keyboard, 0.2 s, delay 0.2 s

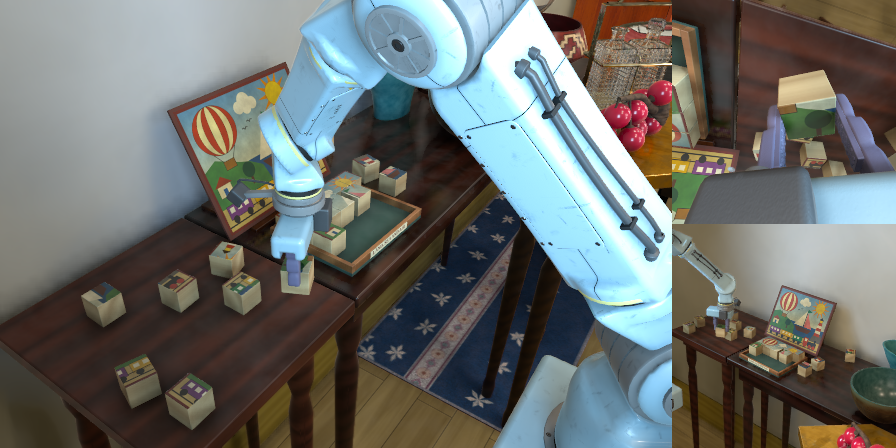R -43 503 645, 0 100 0, -14 0 -99, 38. Base. Camera 595, 1 57 82, 100 -1 0

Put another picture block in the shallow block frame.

> d11 w25 q23 x38
